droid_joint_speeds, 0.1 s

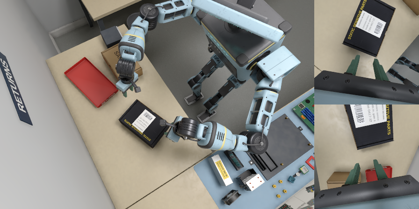R joints 125 12 -95 59 95 -84 -64, 653 -82 984, 13 5 -99, 93 35 14, 40. L joints 101 43 -60 93 85 -89 -14, 580 204 981, 16 -33 -93, -87 -50 2, 40. Torso joints 405. Base. Camera 754 372 1958, -19 -30 -94, -85 53 0

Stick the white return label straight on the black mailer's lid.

done
